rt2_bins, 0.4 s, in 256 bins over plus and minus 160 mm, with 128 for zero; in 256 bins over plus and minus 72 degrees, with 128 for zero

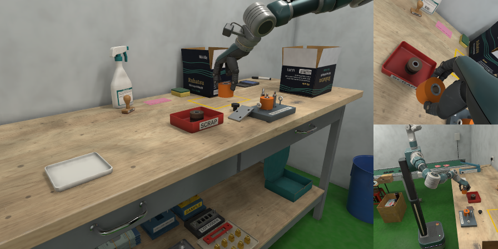R 463 -268 154, -1 1 -100, 97 -25 -1, 44, tips 15 16 124, 24 74 126, 6 75 125, -10 42 56, -22 41 51. Base. Camera 47 443 317, 60 -72 -35, -77 -63 -2

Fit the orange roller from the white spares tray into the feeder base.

0 109 55 128 128 128 117 177 128 128 128 128 128 128 128 128 128 128 128 128 128 128 128 128 128 128
